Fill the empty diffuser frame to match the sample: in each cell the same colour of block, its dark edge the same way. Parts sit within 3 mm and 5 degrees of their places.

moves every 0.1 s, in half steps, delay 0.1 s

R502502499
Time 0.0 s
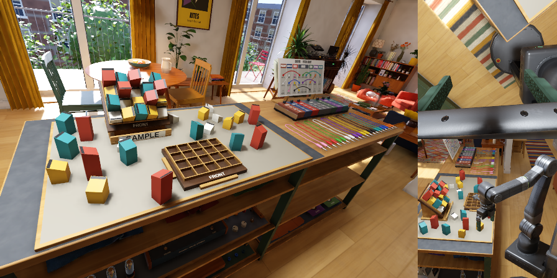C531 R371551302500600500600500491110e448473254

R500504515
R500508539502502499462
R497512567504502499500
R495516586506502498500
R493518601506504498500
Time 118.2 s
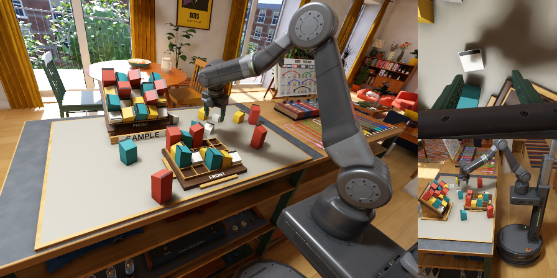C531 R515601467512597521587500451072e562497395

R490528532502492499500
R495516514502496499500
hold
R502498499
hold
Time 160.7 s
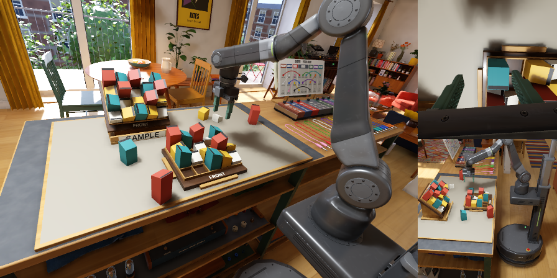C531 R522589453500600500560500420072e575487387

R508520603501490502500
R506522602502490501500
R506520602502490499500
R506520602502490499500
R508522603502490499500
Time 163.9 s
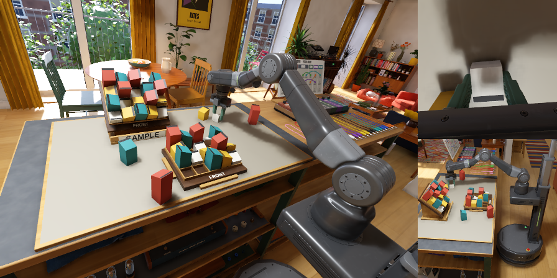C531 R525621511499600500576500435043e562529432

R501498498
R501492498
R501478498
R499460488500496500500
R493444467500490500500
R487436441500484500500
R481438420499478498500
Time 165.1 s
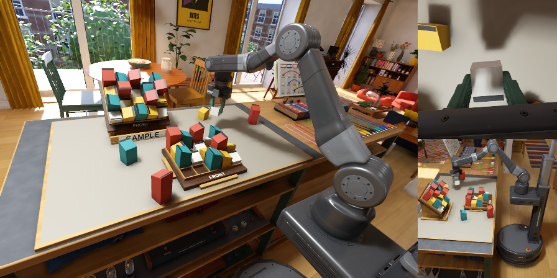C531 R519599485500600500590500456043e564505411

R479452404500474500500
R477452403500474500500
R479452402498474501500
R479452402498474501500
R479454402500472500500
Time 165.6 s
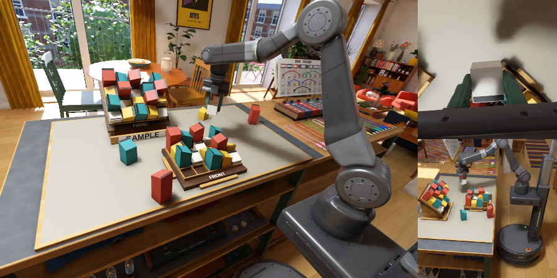C531 R512587458500600500598500480043e568492393

R478466400499472498500
R477482396498472499500
R477496394498470501500
R477498394500470500500
R479500394500472500500
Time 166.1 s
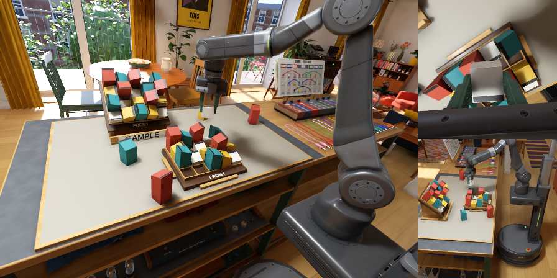C531 R505580431500600500600500507043e572485378

R479504394498472501500
R477510394498470501500
R477516394498470501500
R478524400498472501500
R481528410500476500500
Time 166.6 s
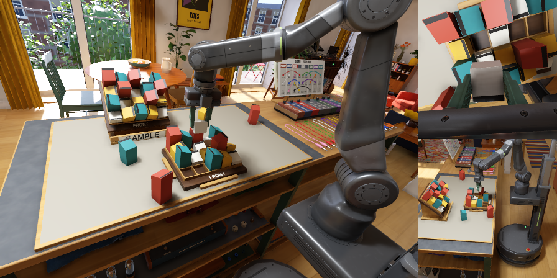C531 R498582402501600500594499534043e573483366

R485532427501480502500
R491532449499486502500
R497524472498492501500
R499510490
R501502498
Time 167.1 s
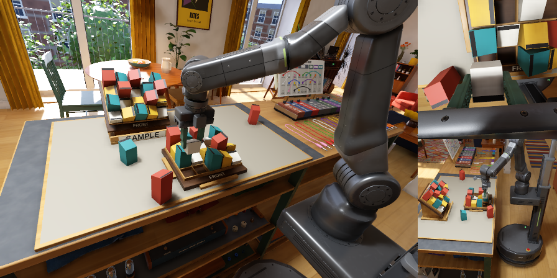C531 R494590385500600500587500549043e569484360

hold
hold
R504512501
R504528501501498502500
R504546501
R502558501
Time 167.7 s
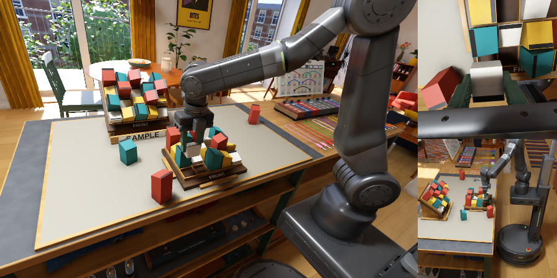C531 R494594385500600500587500550043e568485360

R502564499
R502560499
R502548499
R502534501
R502524501
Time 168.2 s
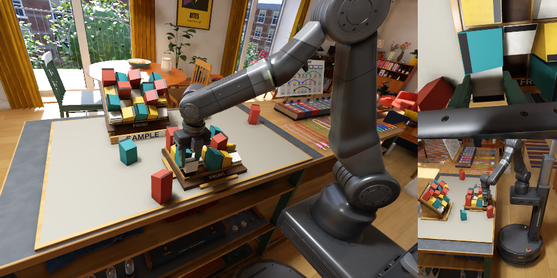C531 R494610385500600500587500550043e559489361

R504520499
R504520499
R502520499
R502512499
R502502499
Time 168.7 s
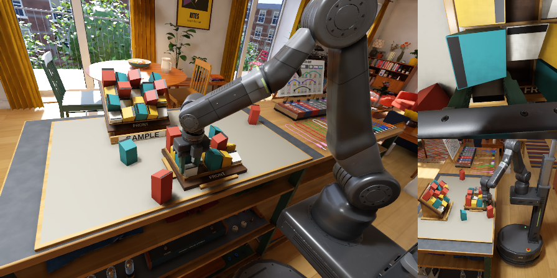C531 R494616385500600500587500550043e556492362

hold
hold
R502500499500500500511
hold
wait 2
R502492501
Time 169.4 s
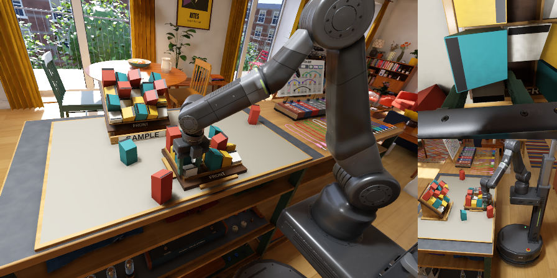C531 R494617385500600500587500550054e555492362

R502478501
R502464499500502500518
R502452499
R498444494500498500500
R490438484500492500500
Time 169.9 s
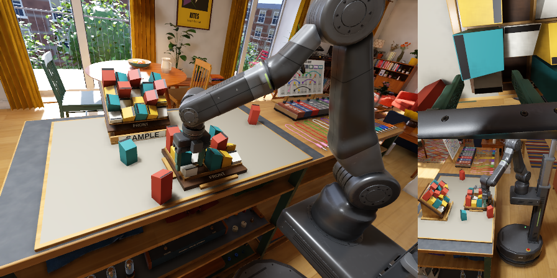C531 R494610385500600500587500549072e559489361

R480434470500488500500
R473430461500484500500
R467438451500480500500
R460456440500476500500
R454478435500472500500
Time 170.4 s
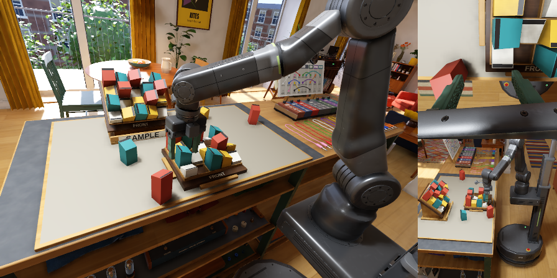C531 R488593377500600500580500560072e565486357

R455492437500472500500
R463502446500476500500
R473510460500484500500
R484510477498490501500
R496506491
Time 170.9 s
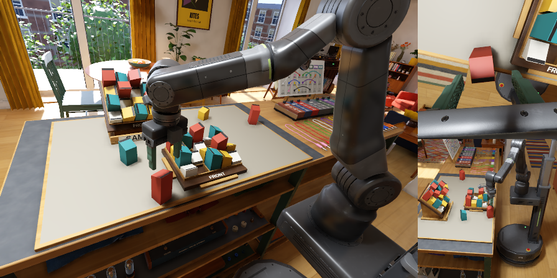C531 R477591362500600501565499576072e558490351

R501500498
hold
hold
R504514501
R504532499
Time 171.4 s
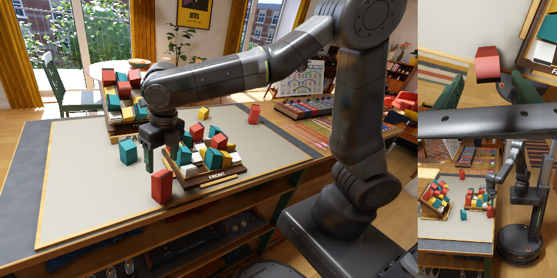C531 R476592360500600500564500577072e558490350

R502550499
R502558499
R502548501
R502530501
R502514501
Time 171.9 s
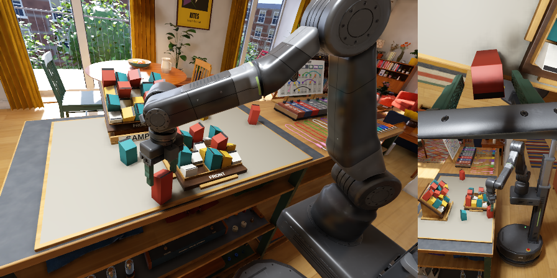C531 R476604360500600500564500577072e552494350

hold
hold
R502498499501500502461
hold
hold
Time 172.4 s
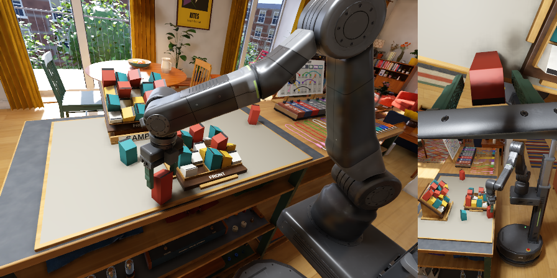C531 R476606360500600500564500577072e552494350

hold
hold
hold
R502496499
R502486499
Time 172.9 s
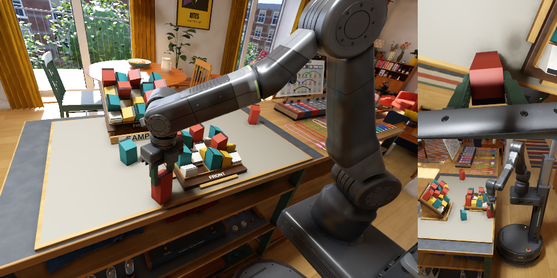C531 R476606360499600500564500577044e552494350

R503470503
R507448511
R510432522500504500500
R513420534500508500500
R515414542499508498500
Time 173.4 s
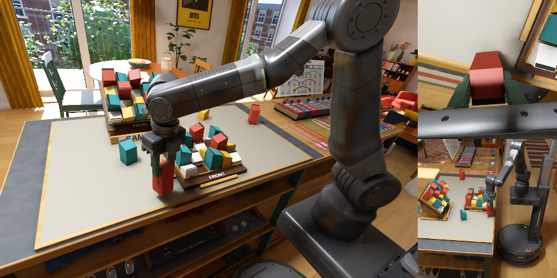C531 R477596362499600500564501576044e557491351

R516414545499508498500
R517416549500510500500
R519428557502512499500
R523442566502514499500
R526466578500516500500
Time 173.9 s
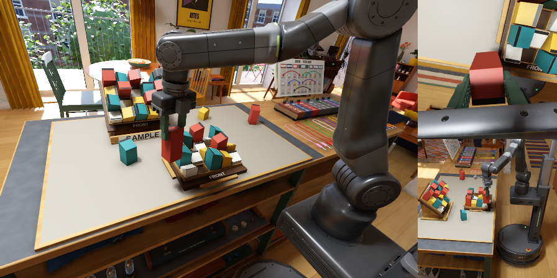C531 R481574375500600500571500570044e567485356

R529486589500518500500
R530498593500518500500
R532500593500518500500
R531504587502518499500
R526510578502516499500
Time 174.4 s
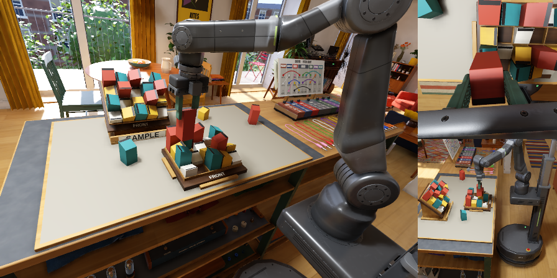C531 R488570399500600499582501558044e570484365

R521518557500512500500
R514522538500508500500
R509514518
hold
hold
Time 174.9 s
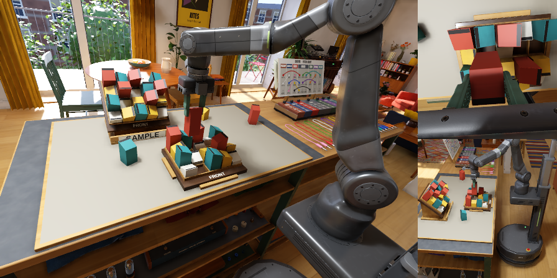C531 R493575413500600500587500550044e569485370

hold
hold
hold
R504496499
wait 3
R504512499501500502500
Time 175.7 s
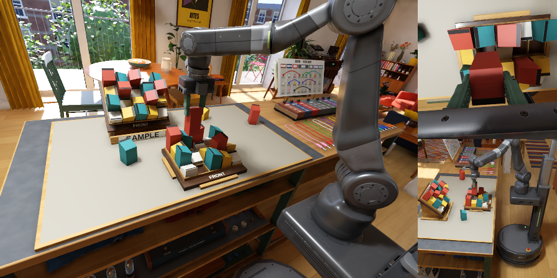C531 R493575413500600500587500550044e569485370

R504530499
R504548499
R504560499
R504568499
R502566499
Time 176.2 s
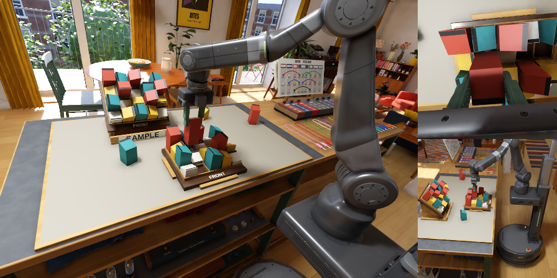C531 R493586412500600500587500550044e566486371

R502550499
R504536499
R504524499
R504520499
R504518499
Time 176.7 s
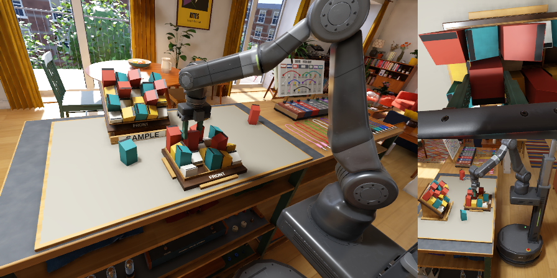C531 R493598412499600500587500550044e561490373

R504520499
hold
R502502499
hold
hold
R502500499500502500510
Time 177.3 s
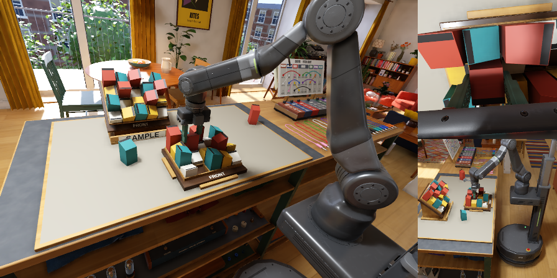C531 R493602412499600500587501550044e560491373

hold
R504500499500500500500
hold
hold
hold
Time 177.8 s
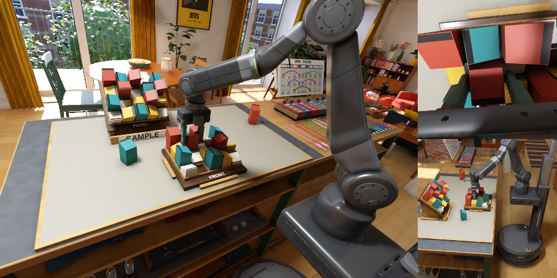C531 R493602412499600500587500549054e560491373

R502490501
R502474501
R502456499500500500518
R502444499
R491442496500498500500
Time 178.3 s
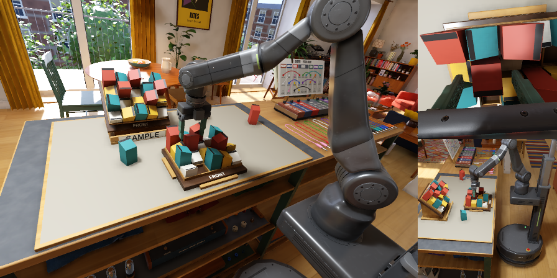C531 R493595412500600500587500549072e562490373

R469446492500494500500
R445460485500488500500
R425478482500484500500
R414492479500484500500
R410496478500484500500
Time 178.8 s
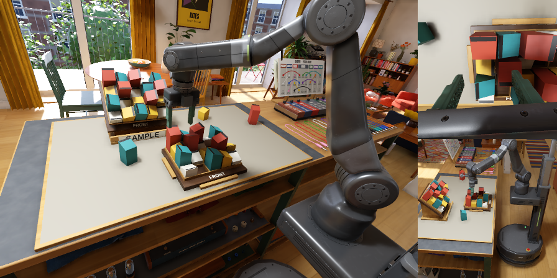C531 R479585409500600500582500557072e558491371

R410498480500482500500
R410498480501482502500
R412508480501482502500
R416522478500484500500
R423536481500486500500
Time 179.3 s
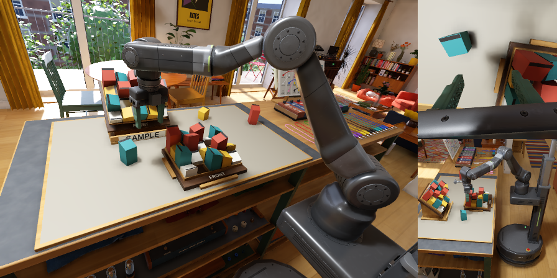C531 R454586404500600500572500570072e540506370

R431540483501486502500
R445538485501488502500
R463534491501492502500
R480524495
hold
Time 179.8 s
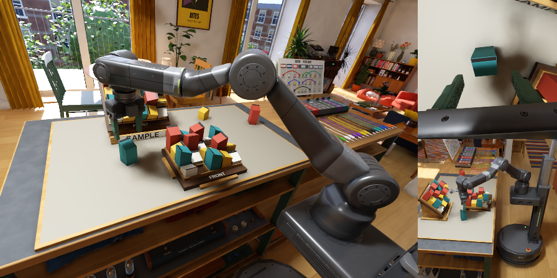C531 R438597401500600500564499577072e526524370

hold
R504498499
hold
R502506499498498501500
R502522499
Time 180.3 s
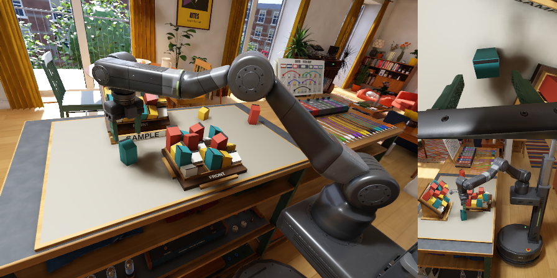C531 R438598400500600500564500577072e525525369

R502540499498498501500
R502556499
R502554499
R502538499
R504520499
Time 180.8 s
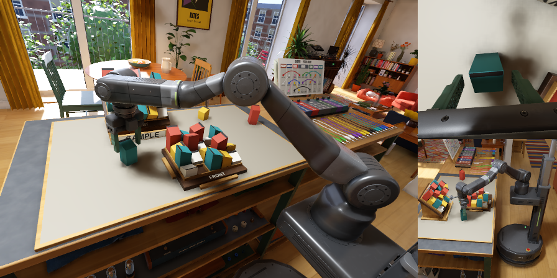C531 R438610400500600499563501578072e523528370

hold
hold
hold
R502498499500500500461
hold
hold
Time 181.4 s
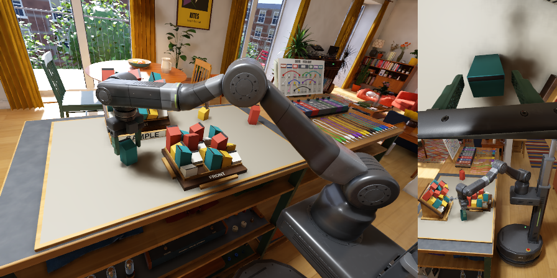C531 R438612400500600499563501578072e523529370

hold
hold
hold
R504490499
R504478499
R509458502
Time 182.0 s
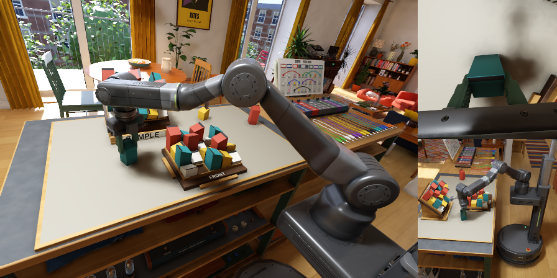C531 R438611400500600499563501578044e523529370

R520438505500502500500
R536422511500506500500
R549414514500508500500
R558414518500508500500
R562416517500508500500
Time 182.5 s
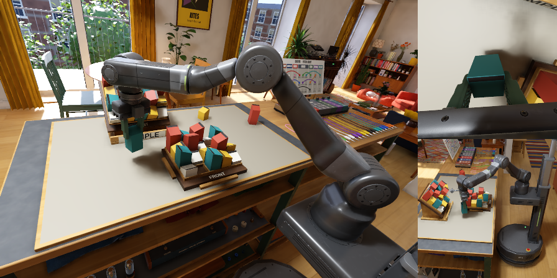C531 R444595403500600499566501575044e530518371

R565418518500508500500
R565418518501508498500
R570430521501508498500
R581450524500510500500
R592472528500512500500
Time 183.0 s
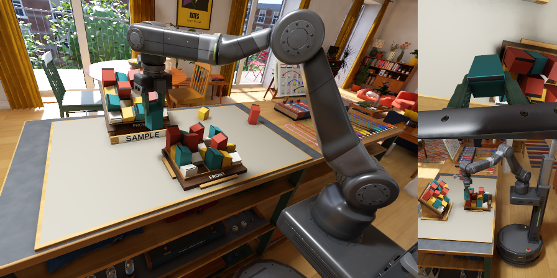C531 R461574408500600500571500570044e546501371

R599486530500514500500
R599496530500514500500
R599498530499514498500
R599498530499514498500
R601500532500514500500
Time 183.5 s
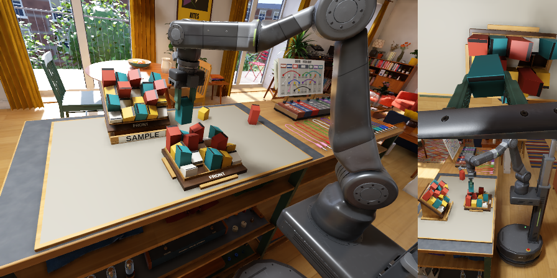C531 R487571416500600499580501561044e565487372

R597504531500512500500
R590510526500512500500
R572518523501510498500
R554522515501506498500
R531518508500504500500
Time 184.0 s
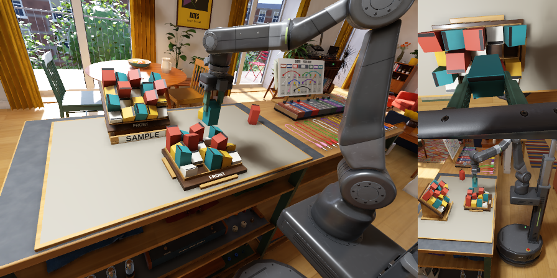C531 R510573423500600499586501551044e580481372

R513508503
hold
hold
hold
hold
